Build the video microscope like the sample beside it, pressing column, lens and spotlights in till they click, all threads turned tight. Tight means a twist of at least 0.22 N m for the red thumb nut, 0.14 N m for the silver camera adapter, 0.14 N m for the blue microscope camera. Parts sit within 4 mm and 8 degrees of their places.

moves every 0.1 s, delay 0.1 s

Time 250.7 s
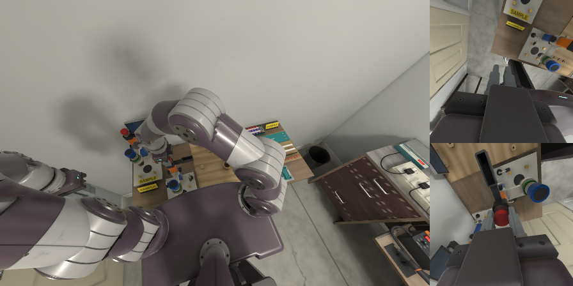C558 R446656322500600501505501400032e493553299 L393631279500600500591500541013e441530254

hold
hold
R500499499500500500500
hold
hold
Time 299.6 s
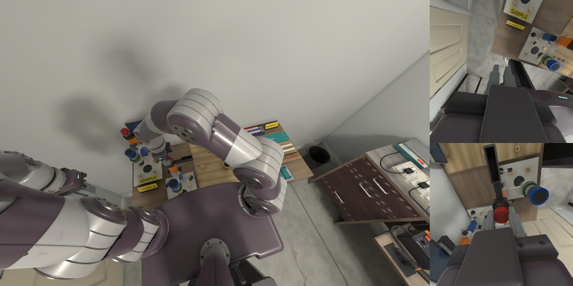C558 R444656323500600500528501404032e492554301 L392631280500600501591500541013e440530256

hold
hold
R501517500
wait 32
R501515500
R501514500
R501512500
R501511500
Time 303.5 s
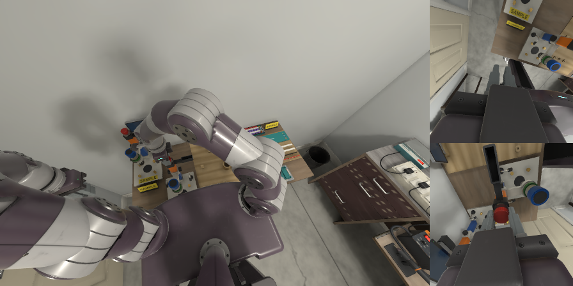C558 R444656323499600501528501404032e492554300 L392631279500600500591500541013e441530256

R501509500
R501508500
R501507500
R501506500
R501505500
R501504500
hold
R501503500
R501502500
R501501500
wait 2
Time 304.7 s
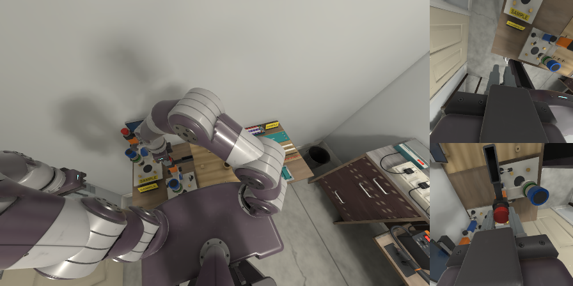C558 R445656322500600501528501404032e494554300 L393631279500600500591500541013e441530255

hold
R501500500500500500500
hold
hold
hold
R501500500500500500514
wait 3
R502495500
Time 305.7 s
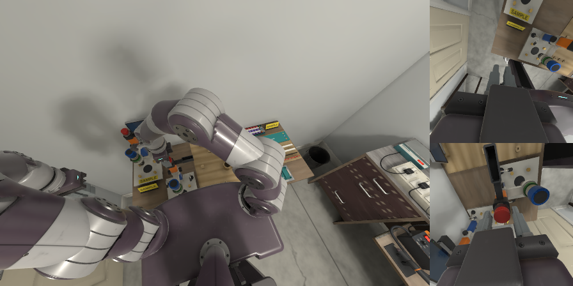C558 R445656322500600501528501404046e494554299 L393631279500600500591500541013e442530255

R502483499
R503476502
R507478509499500500500
R512488519
R518503532
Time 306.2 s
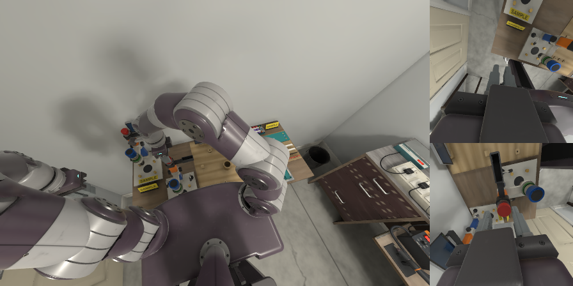C558 R447648325499600500528500404046e497550299 L393631279500600500591500541013e442530255

R522516540
R524524544
R524529544501500500488
R524532543
R524534541
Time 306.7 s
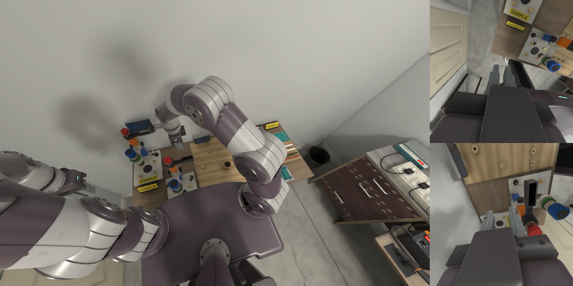C558 R458658346500600499528500404034e499555310 L393631279500600500591500541013e442530255

R523536541
R522537541
R522537540
R522538539
R522539539
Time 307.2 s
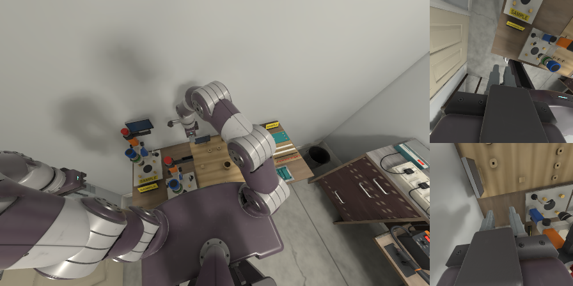C558 R469677368500600499528499404034e500569327 L393631279500600500591500541013e442530255

R520538538
R518537536
R515534530
R510527520
R505518510
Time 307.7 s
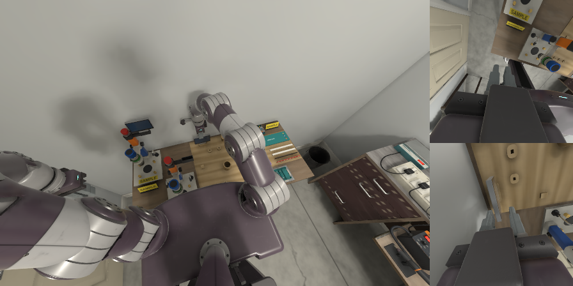C558 R478696386500600499528499404034e503590341 L393631279500600500591500541013e442530254

R502509503
hold
hold
hold
R501509502
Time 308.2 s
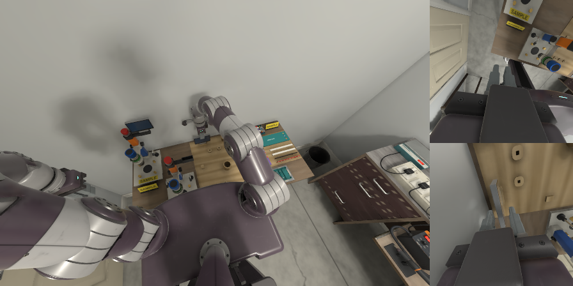C558 R478700388500600500528500404034e503595343 L393631279500600500591500541013e442530254

R501519505
R502523504
R501519502
R501511500
hold
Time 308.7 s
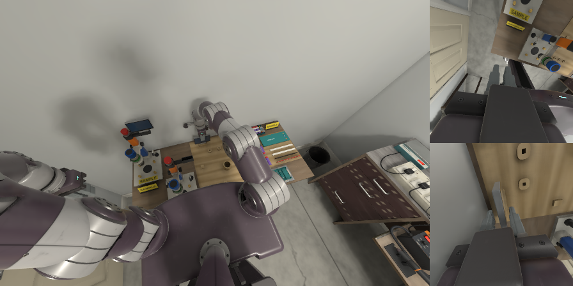C558 R478709389500600500528500404034e503603344 L393631279500600500591500541013e442530254

hold
R501499499500500500466
hold
hold
hold
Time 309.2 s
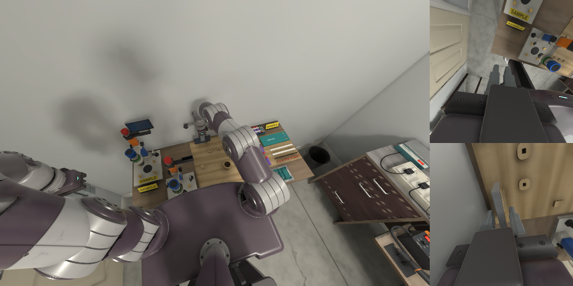C558 R478709389500600500528500404034e503604345 L393631279500600500591500541013e442530254

hold
hold
hold
hold
R501485499
R501472498
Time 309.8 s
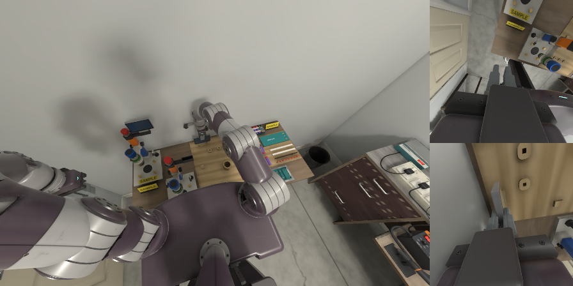C558 R478709389500600500528500404013e503604345 L393631279500600500591500541013e442530254

R501467495
R501468490
R501463481
R500456474
R498451469
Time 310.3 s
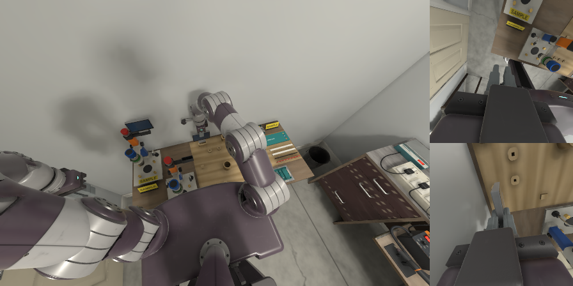C558 R478692384500600501528501404013e504588341 L393631279500600500591500541013e442530254

R497449467
R496449467
R496450466
R495451466
R495451466
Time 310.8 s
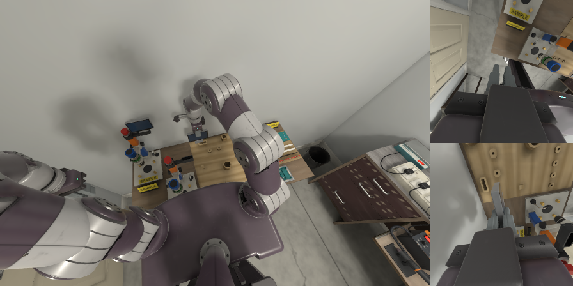C558 R476666367500600501528501404013e506564326 L393631279500600500591500541013e441530255

R495452465
R494452464
R493453463
R493454463
R493458463
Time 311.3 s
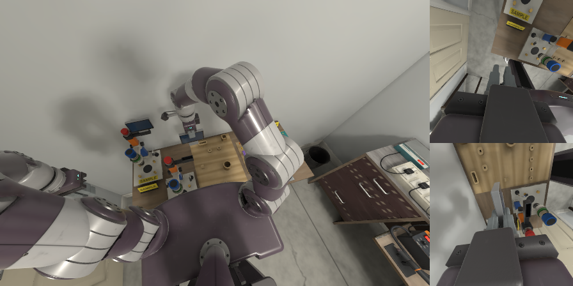C558 R472641349500600501528501404013e511546308 L393631279500600500591500541013e441530255

R493462464
R493469465e508480478 Le500501500
R492476464e505479482 Le500502500
R493492468e502488487
R495509476e497497494
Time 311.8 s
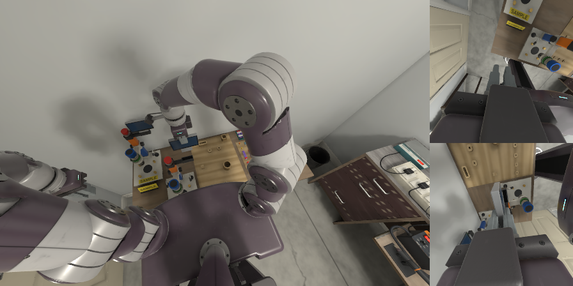C558 R468626331500600501528501404013e517536295 L393631279500600500591500541013e441531255

R498521486e491502501 Le500500500
R499527494
R500521498
R501509499
hold
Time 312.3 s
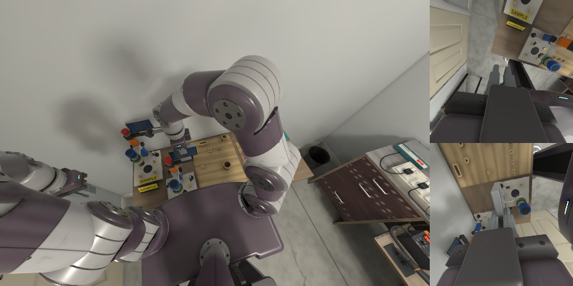C558 R467637325500600500528500404013e513537295 L393632279500600500591500541013e442531255

hold
R501501504498500498500
R500504509496501497500
R499506511495501496500
R499505511495501496500
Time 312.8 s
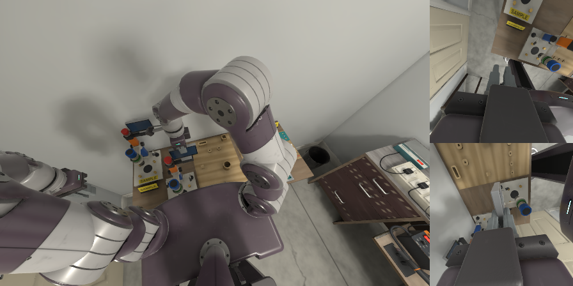C558 R466638328503600496527495404013e511539298 L393631279500600500591500541013e442531255

R500504507
R500503501
R501502499
R502501498
R501500499
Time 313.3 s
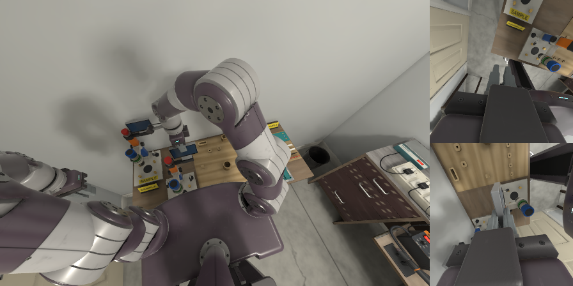C558 R466641330506600493527491404013e507541302 L393632279500600500591500541013e442531255

R500500500
R501500499502500502500
R503500497504500503500
R504499496504500504500
R504499496504500504500
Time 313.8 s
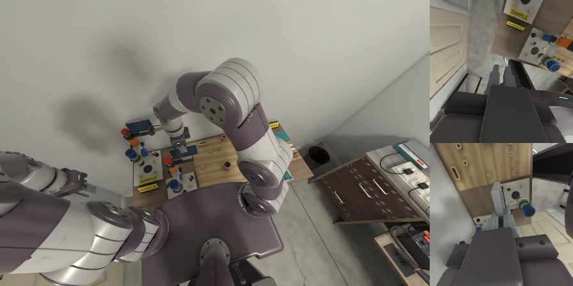C558 R466641329503600496527496404013e508541300 L393632279500600500591500541013e442531255

R503499497504500503500
R502500497503500502500
hold
R502499499
hold
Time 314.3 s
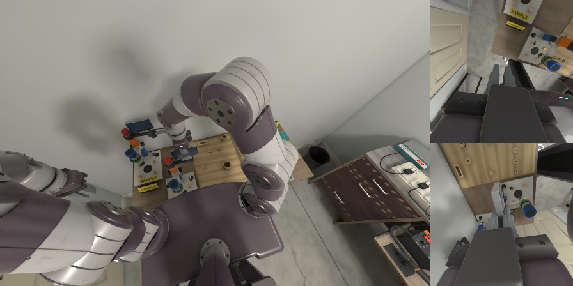C558 R467641328499600501527501404013e511539298 L393632279500600500591500541013e442531255

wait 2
R501500499
R501502499
R501503499
R501504499
R501504499
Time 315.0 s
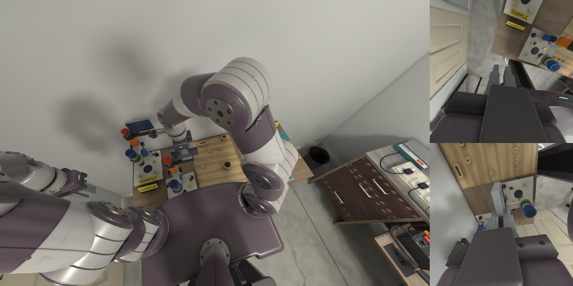C558 R467642328499600501527501404013e510539298 L393632279500600500591500541013e442531255

R501504499
R501504499
R501505499
R501505499
hold
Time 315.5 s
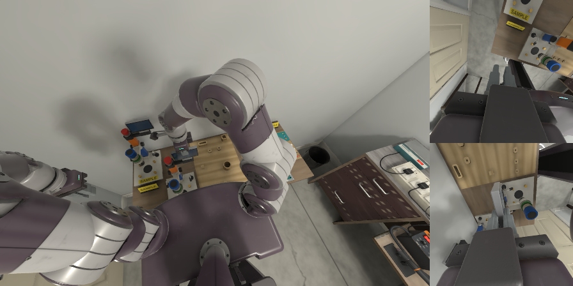C558 R467645328499600501527501404013e509540299 L393632279500600500591500541013e442531255

hold
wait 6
R501499500500500500517 L501499499500500500540
L501499499500500500540
L501499500500500500540
L502499500500500500540
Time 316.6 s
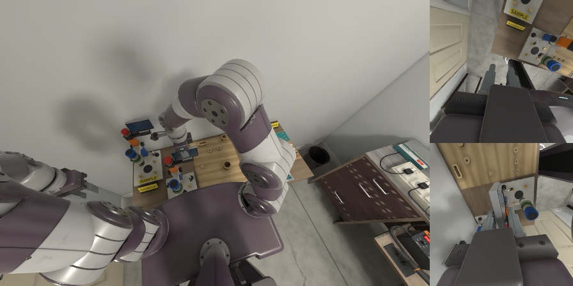C558 R467646328499600501527501404030e509540299 L393632279500600500591500541043e442531255

L502499500500500500540
L501499500500500500512
R502497499
R502486499 L501499499
R502474499
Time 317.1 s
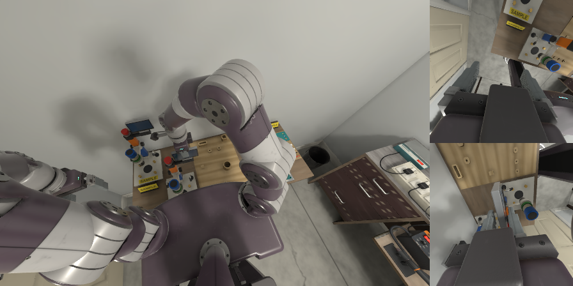C558 R467646328499600501527501404030e509540299 L393631279501600500591499541094e441531255

R505466500 L502499499
R510465502
R517475505500500500500
R524489508500500500540
R532505511500500500540
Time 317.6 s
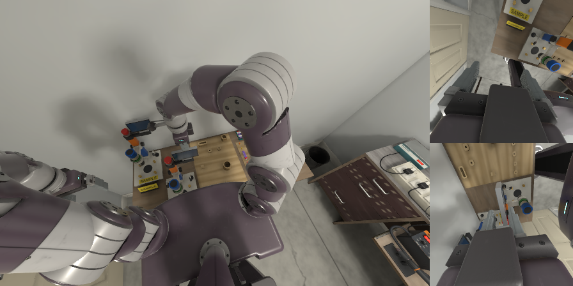C558 R470631329499600501527502404030e518535294 L393631279501600500591499541094e441531255

R539517513500500500540
R542524514500500500525
R540524513
R533519511
R525513508
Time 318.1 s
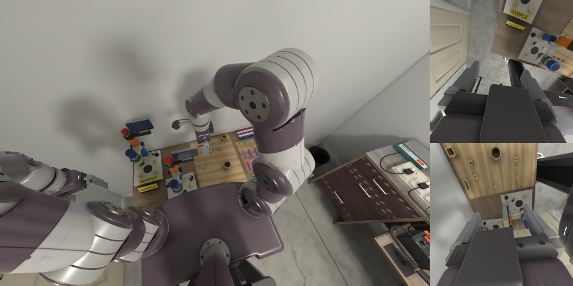C558 R489639336498600501527502404094e523535296 L393631279501600500591499541094e441531255

R513506504
R505502500
hold
hold
hold
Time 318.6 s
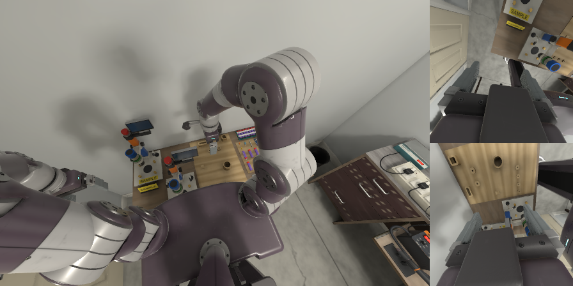C558 R495642339499600501527502404094e525535298 L393631279501600500591499541094e441531255

hold
R501500501 L502499500
hold
L502500500
hold
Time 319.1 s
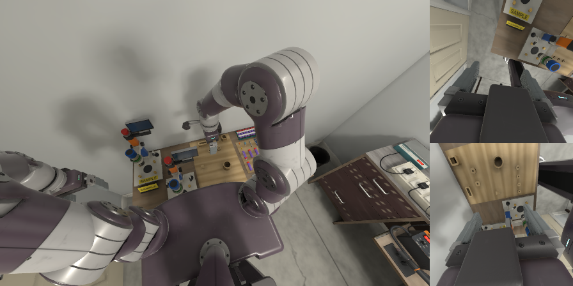C558 R495643339499600502527502404094e524535298 L393631279500600500591499541094e442531255

hold
hold
hold
hold
hold
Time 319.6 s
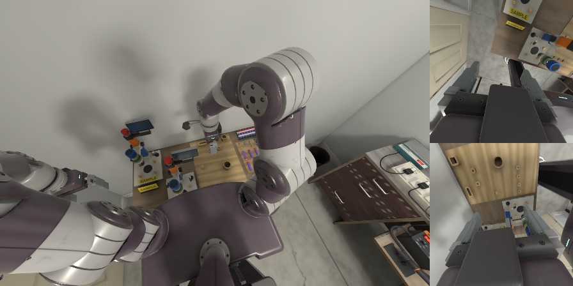C558 R495643339499600502527502404094e524535298 L393632279501600500591499541094e442531255

hold
hold
hold
hold
hold
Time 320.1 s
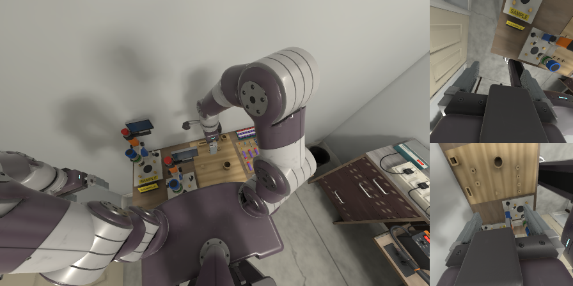C558 R495643339499600502527502404094e524535298 L393632279501600500591499541094e441531255

done
